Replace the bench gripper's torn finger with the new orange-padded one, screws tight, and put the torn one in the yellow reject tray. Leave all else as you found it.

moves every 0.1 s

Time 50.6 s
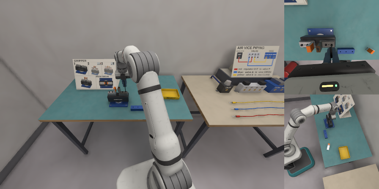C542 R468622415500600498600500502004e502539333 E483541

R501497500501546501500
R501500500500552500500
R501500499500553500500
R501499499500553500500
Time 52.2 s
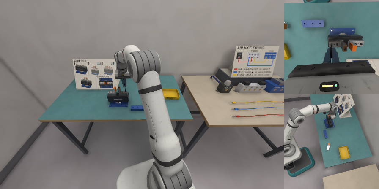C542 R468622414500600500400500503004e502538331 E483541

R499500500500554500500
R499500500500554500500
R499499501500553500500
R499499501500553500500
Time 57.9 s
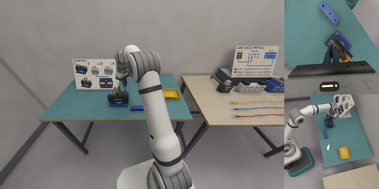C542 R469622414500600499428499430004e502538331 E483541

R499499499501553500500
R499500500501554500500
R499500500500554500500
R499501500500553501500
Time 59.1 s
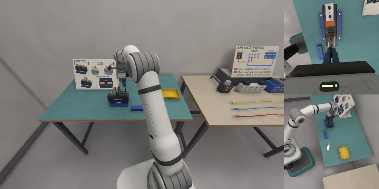C542 R468622415500600499507501600004e502539332 E483541

R500500501500550500500
R500503501500531500500
R500506500500511500500
hold
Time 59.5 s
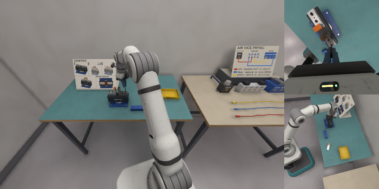C542 R468623415500600498544501590004e501539333 E483541

hold
R500501500
hold
R500501500500496500500
R500501500500477500500
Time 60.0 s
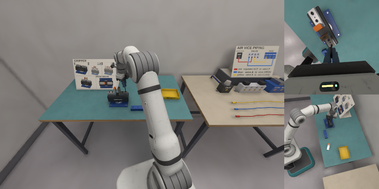C542 R468623415501600498538501593004e501539333 E483541

R500501499500457500500
R500501499500447500500
R500501499500445500500
R500501499500444500500
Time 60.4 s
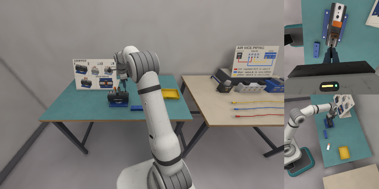C542 R468623415501600499463501593004e502539332 E483541

R500501499500444500500
R501501499500445500500
R501501499500445500500
R501501499500444500500
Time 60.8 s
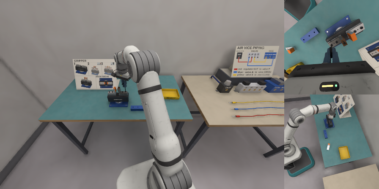C542 R468623414500600500407500536004e502538332 E483541

R501501500499444500500
R501501500499445499500
R501501500500445500500
R501501500500444500500
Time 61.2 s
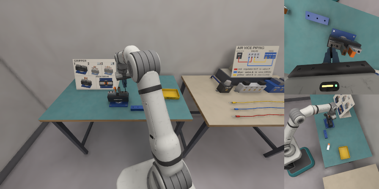C542 R469623414499600500410499456004e502538332 E483541

R501501500500444500500
R501501501500445500500
R501501501500445500500
R500501501500445500500
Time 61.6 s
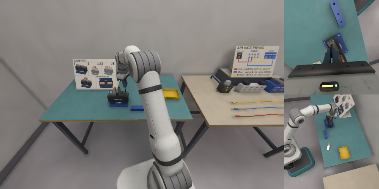C542 R469623415499600499471499404004e502538332 E483541

R500501501500445499500
R500501501500444500500
R500501501500444500500
R500501501500445500500
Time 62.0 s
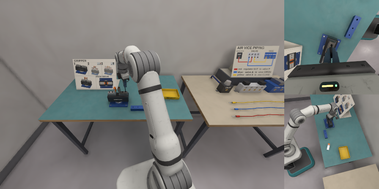C542 R469623415499600499551499414004e502539332 E483541

R499501501500445500500
R499501501500445500500
R499501501500445500500
R499501500500445500500
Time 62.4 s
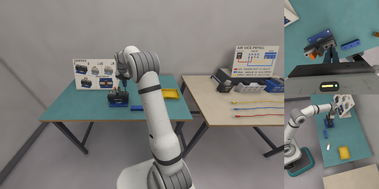C542 R469623416500600498598499478004e502539333 E483541

R499500500500449500500
R500497500
R500494500500502501500
R501494500500528501500
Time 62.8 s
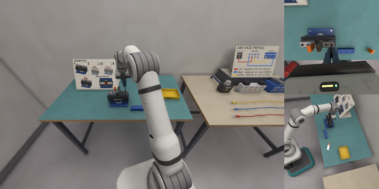C542 R468622415500600498600500502004e502539333 E483541

R501497500500545500500
R501499500500552499500
R501500499500554500500
R501500499500554500500
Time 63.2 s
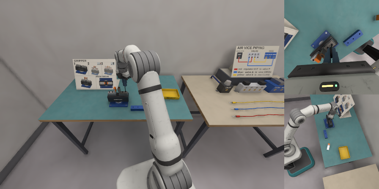C542 R469621415499600499573500431004e502539332 E483541

R501499499500553500500
R501500499500553500500
R501500498500554500500
R500499499500554500500
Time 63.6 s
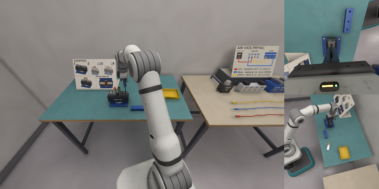C542 R469621415499600499501499400004e503538332 E483541

R499499499500553500500
R499500499500553500500
R500500499500554500500
R500500499500554500500
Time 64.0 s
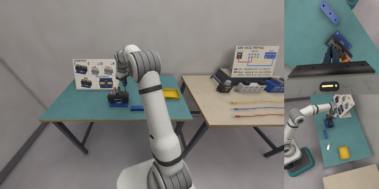C542 R469621415500600499429499430004e503538331 E483541

R499500499500554500500
R499500499500554500500
R499500499500553500500
R499500500500553500500
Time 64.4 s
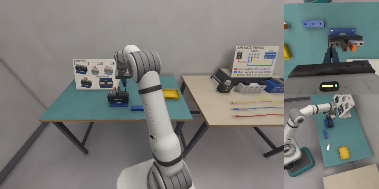C542 R469621414500600499400500503004e502538331 E483541

R499500500500554500500
R499500500500554500500
R499499501500553500500
R499499501501553500500
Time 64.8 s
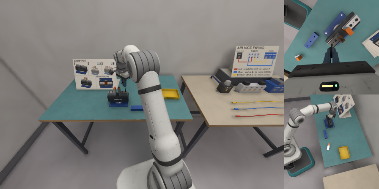C542 R468621415501600499433501574004e502538332 E483541

R499500501501554500500
R500500500500554501500
R500500501500554501500
R500500501500553500500
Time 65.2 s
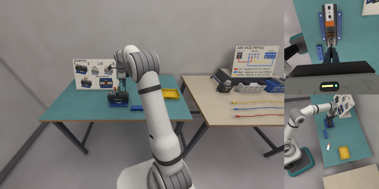C542 R468622415500600499507501600004e502539332 E483541

R500500500500550500500
R500503500500531500500
R501505500500511500500
R500505500
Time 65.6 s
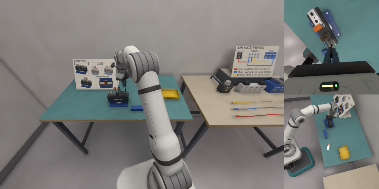C542 R468623415500600499544501590004e502539332 E483541

R500502500
R500501500500500500500
hold
R500501500500497500500
R500501499500479500500
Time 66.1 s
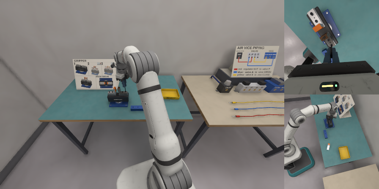C542 R468623415500600499542501591004e502539333 E483541

R500501499500464500500
R500501500500477500500
R500501500500499500500
R500501500500506500500
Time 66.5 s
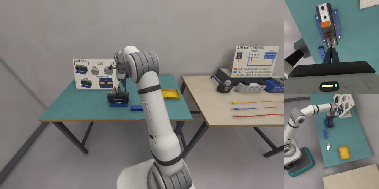C542 R468623415500600499515501599004e502539332 E483541

hold
hold
R500497500
R499493500500501500500
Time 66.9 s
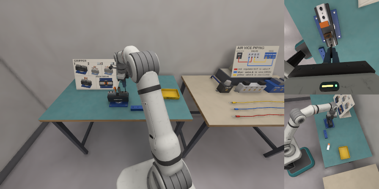C542 R468623415501600499518501598004e502539332 E483541

R496484500500505500500
R493479500500511500500
R490482500500515500500
R489490500500516500500
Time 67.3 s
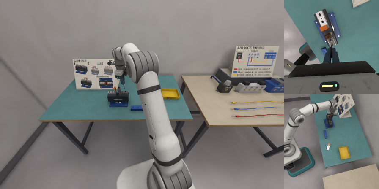C542 R465616415500600499532501595004e501539332 E483541

R490499500500516500500
R491506501500514500500
R494511500500509500500
R498512500
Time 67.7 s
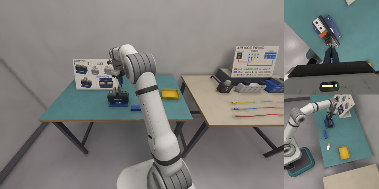C542 R461617415501600498550501587004e499540333 E483541

R500507499
hold
hold
R500505500
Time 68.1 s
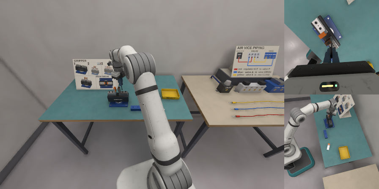C542 R461619415501600498550501586004e499541333 E483541

R501510501
R501509501
R500506500
R500505499
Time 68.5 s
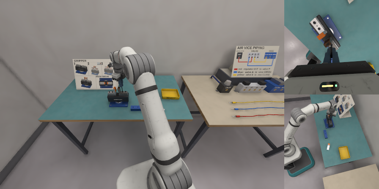C542 R462623415501600498550501586004e498541334 E483541

R500506499
R500504500
hold
hold
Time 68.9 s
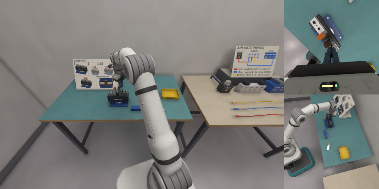C542 R462624415501600498550501586004e498542334 E483541

R500501500500478500500
R500501499500456500500
R500501499500448500500
R500501499500448500500
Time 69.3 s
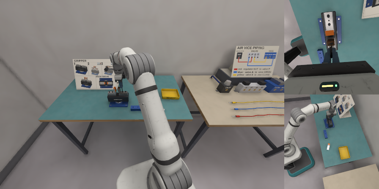C542 R461624415501600499492501600004e498541334 E483541

R500501499500448500500
R500501499500448500500
R501501499500448500500
R501501499500447500500
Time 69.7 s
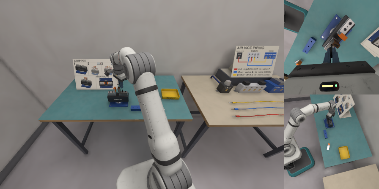C542 R462624415500600500425500566004e498541333 E483541

R501501499500447500500
R501501500499448500500
R501501500499448499500
R501501500500448499500
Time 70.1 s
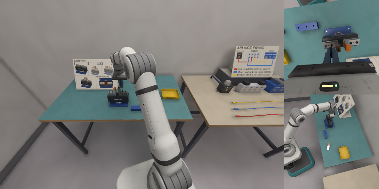C542 R462624414500600499400500494004e499540333 E483541

R501501500500447500500
R502501500500447500500
R501501500500448500500
R501501501500448500500
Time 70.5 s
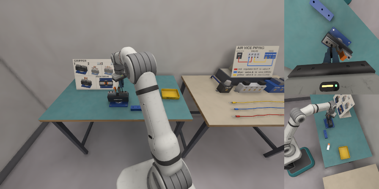C542 R462624415499600500434499425004e499540333 E483541

R501501501500448499500
R501501501500448499500
R501501501500448500500
R501501501500448500500
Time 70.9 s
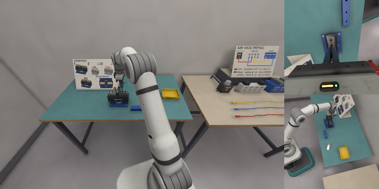C542 R463624415499600499505499400004e499540333 E483541

R500501501500448500500
R500501501500448499500
R500501501500448500500
R500501501500448500500
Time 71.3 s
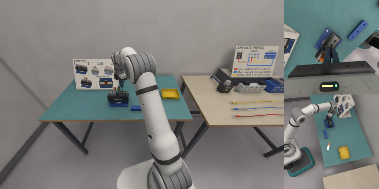C542 R462624415499600498574499433004e499541334 E483541

R500501501500448500500
R499501501501448500500
R499501500501448500500
R499500500500452500500
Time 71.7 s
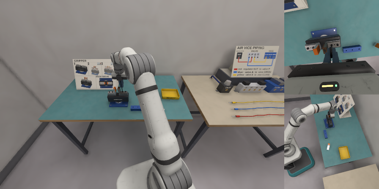C542 R462624416500600498600500503004e499541334 E483541

R500497500500475500500
R500494500500503500500
R501493500501528500500
R501496500500545500500
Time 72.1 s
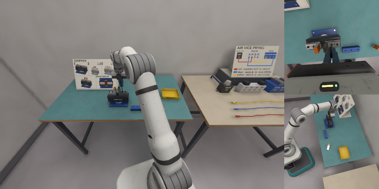C542 R462622416500600499599500489004e499541334 E483541

R501500500500552500500
R501500500500553500500
R501500499500554500500
R501499499500554500500
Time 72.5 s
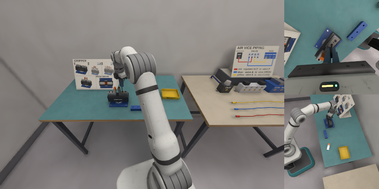C542 R463622415499600499561499421004e499541333 E483541

R501500499500553500500
R501500498500553500500
R501500498500554500500
R500499499500554500500
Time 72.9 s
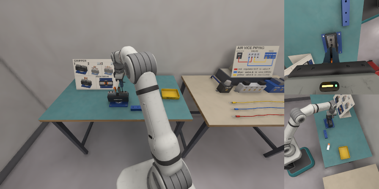C542 R463622415499600499495499400004e500540333 E483541

R499500499500554500500
R499500499500553500500
R499500499500553500500
R499499499500554500500
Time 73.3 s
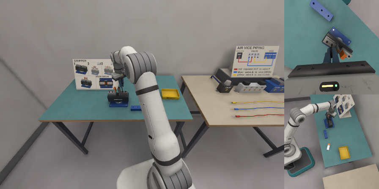C542 R462622415500600500418500442004e499540332 E483541

R499500499500554500500
R499500499500553501500
R499500500500553501500
R499499500500554500500
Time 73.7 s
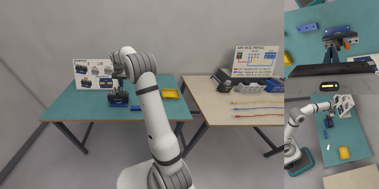C542 R462622414500600500402500519004e499540332 E483541

R499500500500554500500
R499500500500554500500
R500500501500554500500
R499500501500553500500
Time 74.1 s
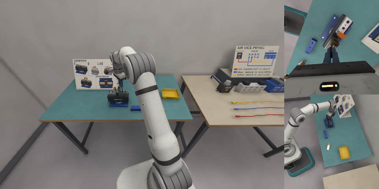C542 R462623415501600499446501584004e499540333 E483541

R500500501500553500500
R500500501500554500500
R500500501500554500500
R500500501501550500500
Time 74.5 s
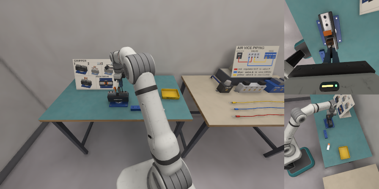C542 R462623415501600498522501597004e498541333 E483541

R500503500501531500500
R500505500500511500500
R500504500
hold
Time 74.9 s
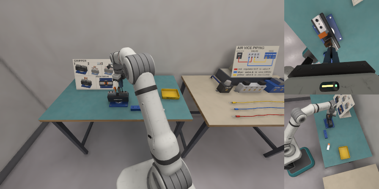C542 R462624415501600498540501592004e498542334 E483541

hold
R500501500500477500500
R500501499500454500500
R500501499500446500500
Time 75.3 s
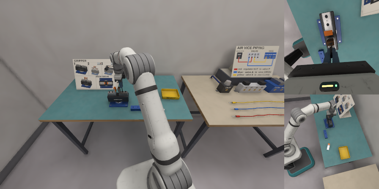C542 R461624415501600499498501600004e498541334 E483541

R500501499500445500500
R500501499500445500500
R501501499500445500500
R501501499500445500500
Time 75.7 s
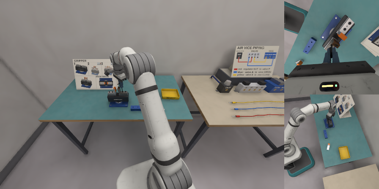C542 R462624415500600500426501567004e498541333 E483541

R501501499500445500500
R501501500500445500500
R501501500500444500500
R501501500500444499500
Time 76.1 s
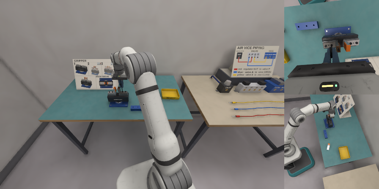C542 R462624414500600500400500501004e499540333 E483541

R501501500500445499500
R501501500500445500500
R501501501500445500500
R501501501500445500500
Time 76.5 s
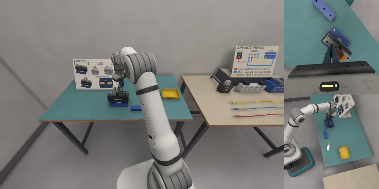C542 R462624415499600499439499421004e499540333 E483541

R501501501500445499500
R501501501500445500500
R501501501500445500500
R500501501500445499500
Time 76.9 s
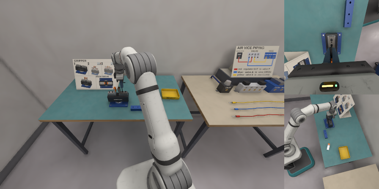C542 R463624415499600499517499401004e499540333 E483541

R500501501501445499500
R500501501500445500500
R500501501500445500500
R500501501500445500500
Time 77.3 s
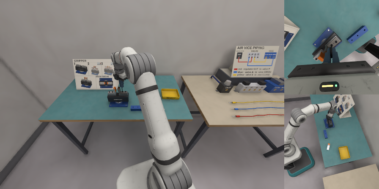C542 R462624415499600498584499445004e499541334 E483541

R499501501500445500500
R499501501500445500500
R499500500501450500500
R500497500
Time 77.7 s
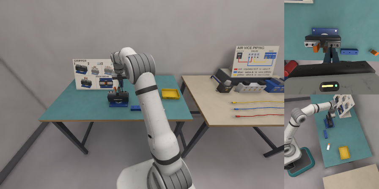C542 R462624416500600498599500516004e499541334 E483541

R500493500500502500500
R501493501500528500500
R501497500500545500500
R501500499500552500500
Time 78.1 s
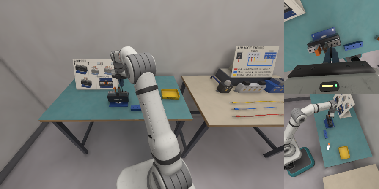C542 R462622416500600498595500470004e499541334 E483541

R501500499500554500500
R501500499500554500500
R501500499500553500500
R501500499500553500500
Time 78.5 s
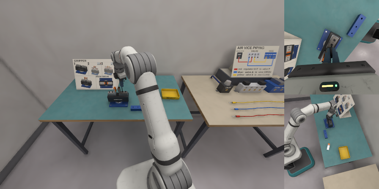C542 R463622415499600499544499410004e499540333 E483541

R501499499500554500500
R500499499500554500500
R500500498500553500500
R500500498500553500500
